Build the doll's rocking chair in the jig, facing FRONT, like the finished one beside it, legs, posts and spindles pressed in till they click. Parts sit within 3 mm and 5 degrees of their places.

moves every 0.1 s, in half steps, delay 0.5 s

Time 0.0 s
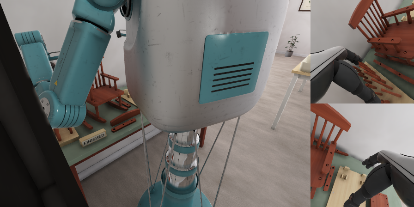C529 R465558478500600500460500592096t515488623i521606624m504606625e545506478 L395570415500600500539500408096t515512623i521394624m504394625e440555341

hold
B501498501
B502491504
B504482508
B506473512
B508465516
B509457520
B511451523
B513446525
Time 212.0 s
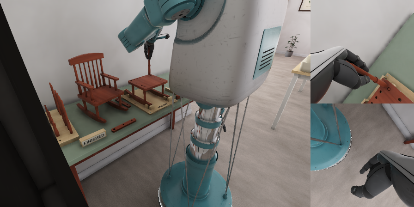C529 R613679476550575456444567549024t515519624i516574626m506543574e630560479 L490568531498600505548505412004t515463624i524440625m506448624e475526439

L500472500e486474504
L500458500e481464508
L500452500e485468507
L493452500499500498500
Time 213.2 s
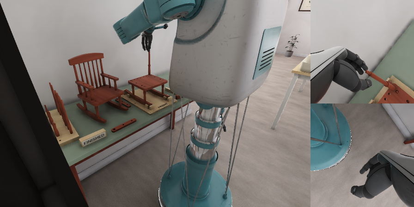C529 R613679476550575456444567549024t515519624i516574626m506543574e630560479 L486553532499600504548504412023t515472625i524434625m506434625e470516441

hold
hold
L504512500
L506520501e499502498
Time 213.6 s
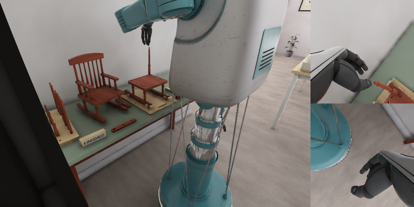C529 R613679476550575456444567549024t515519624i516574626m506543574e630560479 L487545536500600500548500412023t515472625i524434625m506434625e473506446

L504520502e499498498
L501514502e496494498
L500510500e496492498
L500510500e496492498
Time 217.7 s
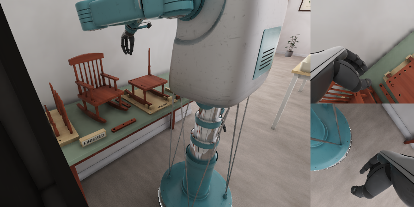C529 R613679476550575456444567549024t515519624i516574626m506543574e630560479 L460553496500600500568500427020t515471624i524436625m506436625e445504414

L421520422500480500500e499492425
L421520425500480500500e502488430
L419520426500480500500e505490435
L416522426498478501500
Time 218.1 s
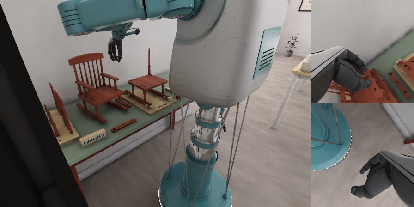C529 R613679476550575456444567549024t515519624i516574626m506543574e630560479 L445559479500600500574500433020t515471624i524436625m506436625e440505395

L416522428498476501500
L415522431500474500500
L413522435500474500500
L410524439500476500500
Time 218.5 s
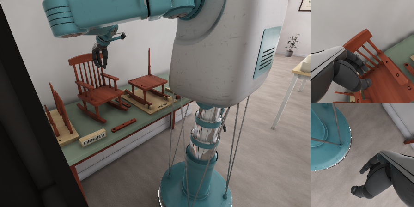C529 R613679476550575456444567549024t515519624i516574626m506543574e629560479 L428563463500600501583500444020t515471624i524436625m506436625e439504378

L406522444501478502500
L404524448501480502500e498498501
L406522454500482500500
L418518465500486500500
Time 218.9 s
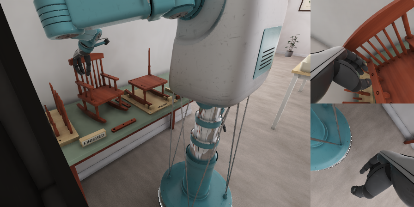C529 R613679476550575456444567549024t515519624i516574626m506543574e629560479 L410568448500600500591500459020t515471624i524436625m506436625e441504367

L437514476499492503500
L466508488499496503500
L488502496
hold
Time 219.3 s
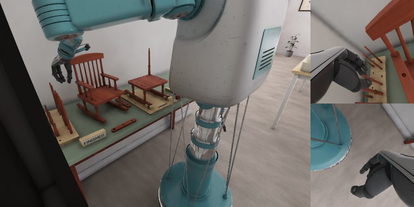C529 R613679476550575456444567549024t515519624i516574626m506543574e630560479 L390573436500600500597500474020t515471624i524436625m506436625e442504364

hold
L504524502
L506546501
L503558501
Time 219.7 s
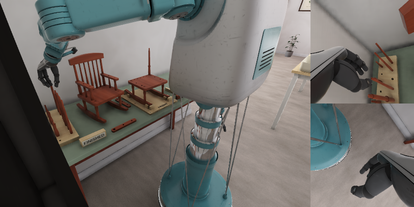C529 R613679476550575456444567549024t515519624i516574626m506543574e630560479 L379575432500600500598500480020t515471624i524436625m506436625e441505368

L500556500
L501556502
L502556499
L500556500
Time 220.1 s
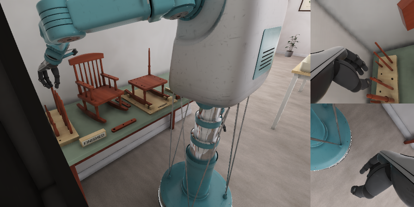C529 R613679476550575456444567549024t515519624i516574626m506543574e630560479 L379579432500600500598500480020t515471624i524436625m506436625e441506368

L500550500
L500532500
hold
hold
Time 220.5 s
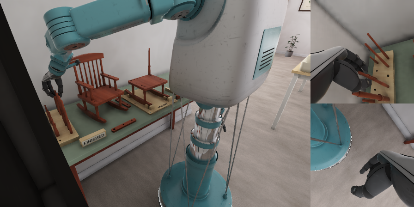C529 R613679476550575456444567549024t515519624i516574626m506543574e630560479 L380591432500600500598500480020t515471624i524436625m506436625e442511372

Lt500499500i500502500m500502500
Lt500496500i500504500m500504500
hold
Li500504500m500504500
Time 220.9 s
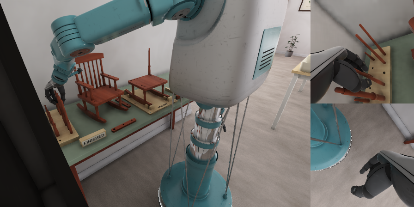C529 R613679476550575456444567549024t515519624i516574626m506543574e630560479 L380599432500600500598500480020t515471624i524436625m506436625e443516375

Lt500497500i500504500m500504500
Li500504500m500504500
Lt500497500i500504500m500504500
Lt500497500i500504500m500504500
Lt500497500i500505500m500504500
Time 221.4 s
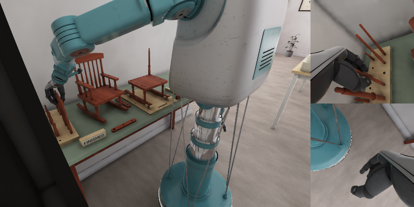C529 R613679476550575456444567549024t515519624i516574626m506543574e630560479 L380599432500600500598500480014t515468624i524439625m506439625e443516375

Lt499497500i500505500m500505500
Lt499496500
Lt500498499i499501499m500500499
Lt501494497i499502498m500501498
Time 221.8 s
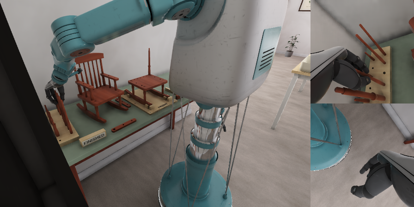C529 R613679476550575456444567549024t515519624i516574626m506543574e630560479 L380599432500600500598500480006t516465624i524443625m506444625e443516375

Lt501492497i499503498m500503498
hold
hold
L500476500t501493498i499504499
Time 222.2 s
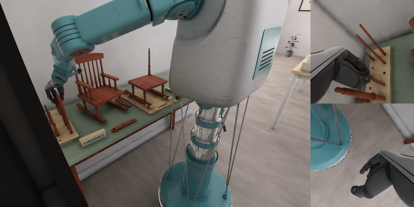C529 R613679476550575456444567549024t515519624i516574626m506543574e630560479 L380599432500600500598500480000t515463624i524448626m506448626e443516375

L501448502500502500500e493466478
L503418501501504502500m499504498
L507404503501506502500
L514394507501506502500
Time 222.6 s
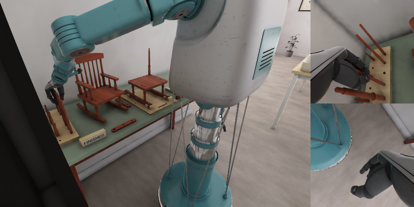C529 R613679476550575456444567549024t515519624i516574626m506543574e630560479 L380599432500600500598500480000t515461623i524448625m507448625e443516375

L521390515501506502500
L530392521501506502500
L541396526501504502500
L553406535501504502500e499468491
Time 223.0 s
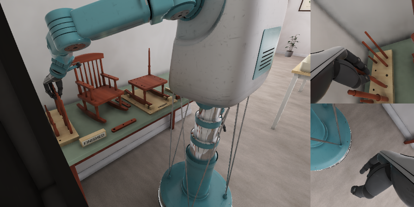C529 R613679476550575456444567549024t515519624i516574626m506543574e630560479 L380589432499600500598501478000t516461623i524448625m507448625e441511371

L563414542501504502500e497472502
L572426549500504500500e494480516
L579438556500504500500e491488527
L583450563500504500500e488490541
